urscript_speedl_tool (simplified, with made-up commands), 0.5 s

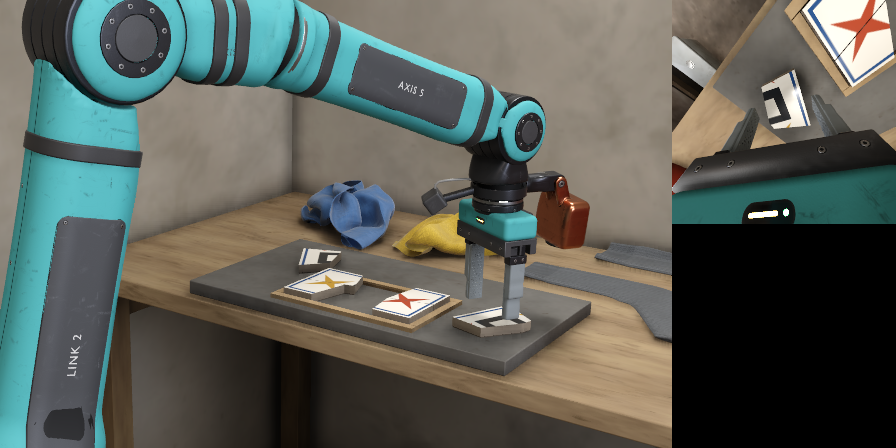R 209 472 1352, 0 100 0, -43 0 90, 74. Camera 532, 1 27 96, 100 -2 0

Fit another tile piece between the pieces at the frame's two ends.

speedl(in_tool([0.000, 0.001, 0.029, 0.00, 0.00, 0.00]), a=5)
rq_move(82)
